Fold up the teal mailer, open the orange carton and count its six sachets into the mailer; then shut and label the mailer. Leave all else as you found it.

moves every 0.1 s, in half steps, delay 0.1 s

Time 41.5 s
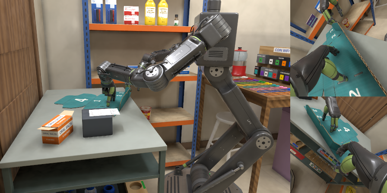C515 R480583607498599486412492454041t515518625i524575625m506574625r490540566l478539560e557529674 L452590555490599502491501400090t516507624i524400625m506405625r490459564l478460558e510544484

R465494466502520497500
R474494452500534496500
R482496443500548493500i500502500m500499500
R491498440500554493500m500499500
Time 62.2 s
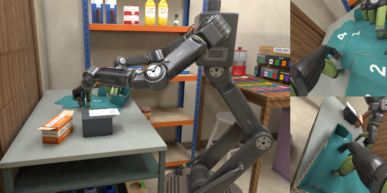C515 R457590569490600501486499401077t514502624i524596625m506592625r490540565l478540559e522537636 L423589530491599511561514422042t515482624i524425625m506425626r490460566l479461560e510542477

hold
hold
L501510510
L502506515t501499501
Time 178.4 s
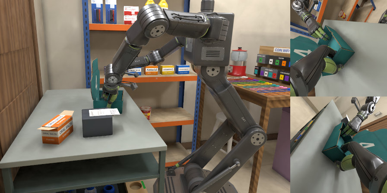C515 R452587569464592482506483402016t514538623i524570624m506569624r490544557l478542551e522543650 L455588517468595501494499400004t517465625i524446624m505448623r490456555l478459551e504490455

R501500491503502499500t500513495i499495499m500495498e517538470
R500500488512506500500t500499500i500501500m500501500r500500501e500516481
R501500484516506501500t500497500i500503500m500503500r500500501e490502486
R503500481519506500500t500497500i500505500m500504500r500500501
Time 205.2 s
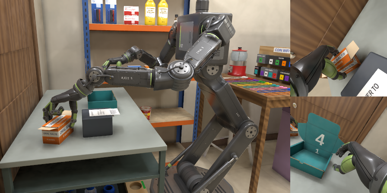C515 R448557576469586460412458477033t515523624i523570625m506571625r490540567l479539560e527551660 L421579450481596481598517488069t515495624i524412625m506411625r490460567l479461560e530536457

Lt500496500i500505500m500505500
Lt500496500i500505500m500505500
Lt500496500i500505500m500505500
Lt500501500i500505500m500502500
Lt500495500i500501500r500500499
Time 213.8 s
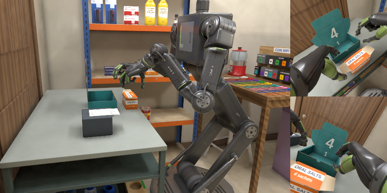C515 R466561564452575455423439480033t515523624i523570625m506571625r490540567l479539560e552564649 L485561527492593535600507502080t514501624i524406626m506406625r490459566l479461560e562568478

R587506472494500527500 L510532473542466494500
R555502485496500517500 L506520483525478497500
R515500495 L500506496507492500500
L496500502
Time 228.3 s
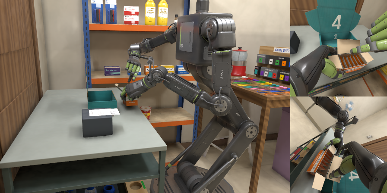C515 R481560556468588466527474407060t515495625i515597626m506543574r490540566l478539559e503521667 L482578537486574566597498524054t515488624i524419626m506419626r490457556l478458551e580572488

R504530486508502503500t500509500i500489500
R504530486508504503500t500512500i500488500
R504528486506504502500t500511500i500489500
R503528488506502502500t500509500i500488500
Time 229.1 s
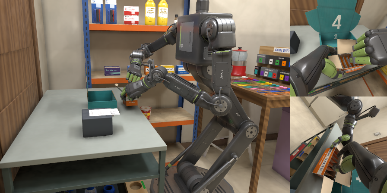C515 R481571552465590474524482405016t515523625i515564626m506543574r490540566l478539559e501529661 L482578537486574566597498524054t515488624i524419626m506419626r490457556l478458551e580572488

Rt500510499i500497499
Rt500505498i501493498m500500499r500500499
Rt500505500i500498500m500501500
Rt500504499i501496499m500500499
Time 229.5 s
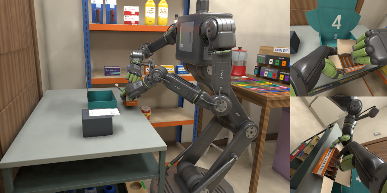C515 R481571552465590474524482405001t516533624i516556625m506543574r490540566l478539559e501529661 L482578537486574566597498524054t515488624i524419626m506419626r490457556l478458551e580572488

Rt500510497i501492497m500500497r500500497l501500498 Lt500482498
Rt500501500i500499500m500499500r500500501l501500500
Rt500505499i500496499m500500499r500500499l500500499
Rt500497502i499506502m500500502r500500502l500500501
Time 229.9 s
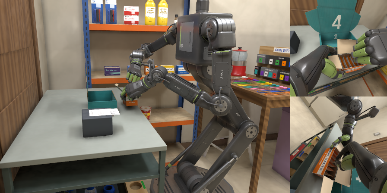C515 R481571552465590474524482405000t515539623i517553624m506543573r490540565l479539559e501529661 L482578537486574566597498524054t515488624i524419626m506419626r490457556l478458551e580572488

Rr500500501
Ri499505501
hold
Re517526496
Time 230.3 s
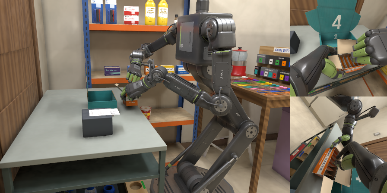C515 R481571552465590474524482405000t515536625i516557625m506543574r490540566l479539559e501529661 L482578537486574566597498524054t515488624i524419626m506419626r490457556l478458551e580572488

Re529546492
Re530548491
R501498498e530546486
Re532548483
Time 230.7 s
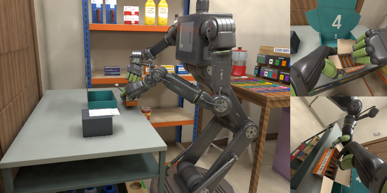C515 R481571552465590474524482405000t515536625i516557625m506544574r490540566l479539559e508539659 L482578537486574566597498524054t515488624i524419626m506419626r490457556l478458551e580572488

R501498498e535550479
Re537550476
Re536548473
hold
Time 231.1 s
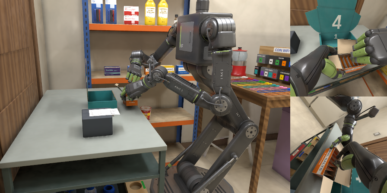C515 R481571552465590474524482405000t515536625i516557625m506544574r490540566l479539559e516550654 L482578537486574566597498524054t514488624i524419626m506419626r490457556l478458551e580572488

Re510512492
hold
hold
hold
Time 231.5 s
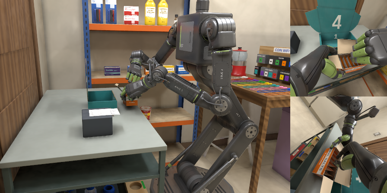C515 R481571552465590474524482405000t515536625i516557625m506544574r490540566l479539559e517551653 L482578537486574566597498524054t514488624i524420626m506419626r490457556l478458551e580572488

R499506494499504502500
R496514491501508503500
R498516492
R500514496
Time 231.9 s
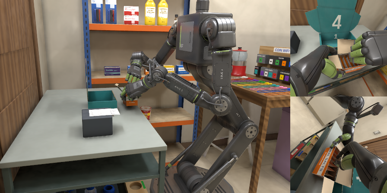C515 R480574551463590475521482404000t515536625i516557625m506544574r490540566l479539559e518553651 L482578537486574566597498524054t514488624i524420626m506419626r490457556l478458551e580572488

R502514497
R504516498
R501512498499500502500t501499500
R501506498
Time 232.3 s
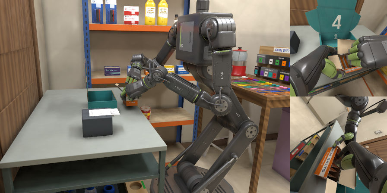C515 R481576550463590475521482404000t515538624i516557625m506544574r490540566l479539559e520554651 L482578537486574566597498524054t514488624i523420626m506419626r490457556l478458551e580572488

R500504500t500497500 Lt502481498
R500502500
hold
Rt501495501
Rt500500501i500496500
Rt500501501
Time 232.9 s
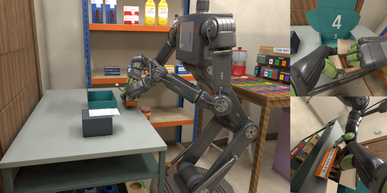C515 R481577550463589475521482404000t515538623i516557625m506543574r490540566l479539559e520554651 L482578537486574566597498524054t514488624i524420626m506419626r490457556l478458551e580572488

Rt500498501i500499500
Rt501502499i501496498m500500499r500500499 L501498498498500499500
Rt501506497i501492496m500500497r500500497l500500498
Rt502508497i502490496l501500497
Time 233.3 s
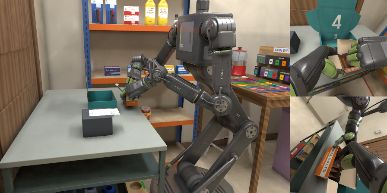C515 R481577550463589475521482404000t515540623i516556625m506544573r490540565l478539559e520554651 L482578537486575565597498524054t514488624i524420626m506419626r490457556l478458551e580572489

Rm500500497r500500497
Rm500500497r500500497l501501498
Rm500500497r500500497l501501498 Lt503481498
Rm500500497r500500497l500500498
Rm500500497r500500497l500500498
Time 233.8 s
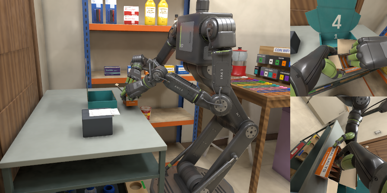C515 R480577550463589475521482404000t515540623i517555625m506544568r490540561l479540555e520554651 L482578537486575565597498524054t515488625i524420626m506419626r490457556l478458551e580572488

R502496501
R501476506m500500497r500501498l500501498
R499454509t501506498i501493498m500500497r500501498l500501498
R497436512499498497500t501505498i501494498
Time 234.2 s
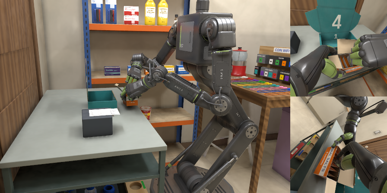C515 R480574551463589475521482404000t515540623i517555625m506544566r490540558l478541553e519553652 L482578537486575565597498524054t516488625i524420626m506419626r490457556l478458551e580572488

R495428516498498496500t500502499i500497499m500501499r500501499
R488422519492496495500m500500501r500502500l500500501
R483422520485492490500r500501501
R472432518481490488500t501504499 Lt500481497
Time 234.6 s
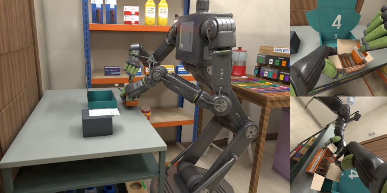C515 R479558555467589470523477405000t515539623i516555625m506544565r490542557l478541552e513547655 L482578537486575565597497524054t516488625i524419626m506419626r490457556l478458551e580572488

R459444512480490487500t501505499i501495499e481486500
R443464497484490485500t501504499i501496499
R429482481486492484500t500503499i500497499
R424502466490494489500t501503499m500500501
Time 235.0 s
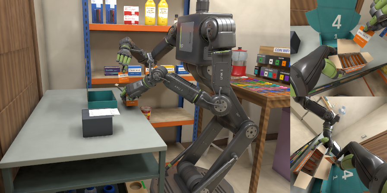C515 R468547555479587456526462411000t515539623i517555625m506544565r490542558l478541553e508544655 L482578537486575565597498524054t515488624i524419626m506419626r490457556l478458551e580572488

R428520454493494493500
R437534446494496498500t501504499i501496499
R446544439494498506500t501505498i501495498
R453550437494498510500t501506498i501493498m500501499r499501499l501500499
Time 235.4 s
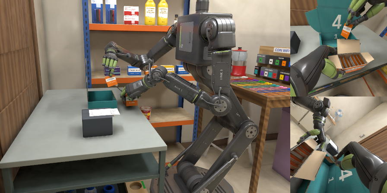C515 R451554543485585449529455415000t515539623i516556625m506544566r490542558l478541553e498547637 L482578537486575565597497524054t515488624i524419626m506419626r490457556l478458551e580572488

R456552436494498510500t501507498i501492497m500501498
R458552440495498508500t501508498r500501498
R465552447496498507500t501509497i501491497m500500498l500501499
R477556462495500504500
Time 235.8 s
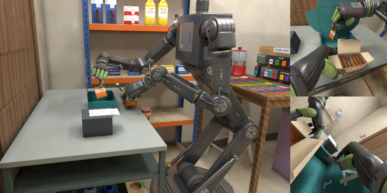C515 R442566529482582445533453418000t515540623i516555625m506545564r490543557l479541552e496549621 L482578537486575565597497524054t515488624i524419626m506419626r490457556l478458551e580572489

R489558476 L502498501
R497558486501502498500t501507498i501492497
R503554492502500497500t501504499i501496498
R503532495t501502499i501497499m500500501r500500501l500499501
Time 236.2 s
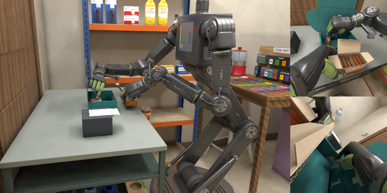C515 R440579525482581445533452419000t515539624i516555625m506545563r490543556l478542551e497552614 L482578537486575565597497524054t515488624i524419626m506419626r490457556l478458551e580572489

Rt501503499m500499502r500499502l501499502
R502498501i500497499m500499503
Rr500499502
hold
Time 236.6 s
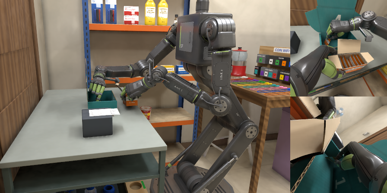C515 R440581525482581445533452419000t515539624i516555625m506544566r490542558l479541553e497552614 L482578537486575565597497524054t515488624i524419626m506419626r490457556l478458551e580572489

hold
hold
R502496501
hold
hold
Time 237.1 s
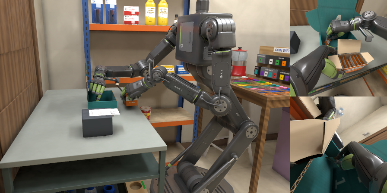C515 R440581525482582445533452419000t515539624i516555625m506544566r490541559l479541553e497552614 L482578537486575565597497524054t515488624i524419626m506419626r490457556l478458551e580572489

R502498501
hold
Rt500502500i500498500
Rt500499500i500499500
Rt500498500i500502500
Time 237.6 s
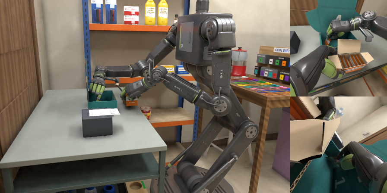C515 R440581525482581445533452419000t515538624i516556625m506544566r490541559l479541553e497552614 L482578537486575565597497524054t515488624i524419626m506419626r490457556l478458551e580572489

Rt500496500i499504500
hold
Rt500497500i499503500m500500502r500500501l500499501
Rt500498500i500503500m500499503r500500503
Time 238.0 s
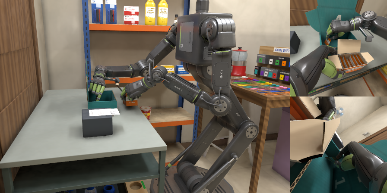C515 R440581525482582445533452419002t515534624i516559625m506544567r490541559l479541553e497552614 L482578537486575565597497524054t515488624i524419626m506419626r490457556l478458551e580572489

Rt500498500m500498504r500500504l500499502
Rm500499504
Rm500500502l500500502
Rt500499500m500500502r500500502l500500502
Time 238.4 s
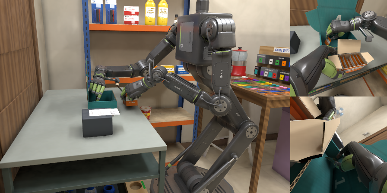C515 R440581525482582445533452419005t515533624i516562625m507543572r490541563l479540556e497552614 L482578537486575565597497524054t515488624i524419626m506419626r490457556l478458551e580572489

Rm500500502
Rl500500502
R504478505t500503500i500496500m500501502r500499502l500499503
R506442513501502503500
R514424523502502504500
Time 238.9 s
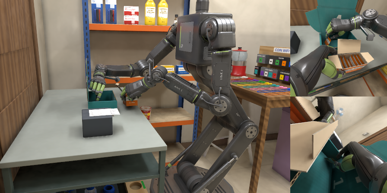C515 R440577526482582445533452418003t515533624i516560625m507543574r490541566l478539559e497552615 L482578537486575565597497524054t515488624i524419626m506419626r490457556l478458551e580572489

R527428532503502502500i500497499
R542440541506504502500t501506499i501493498m500500498r500500498l501501498e508490565
R556450550508504498500t501500500i500499500m499500500r499500500l501500500
R563456554511506498500t500503499i500496499m500500499r500500499l501500499
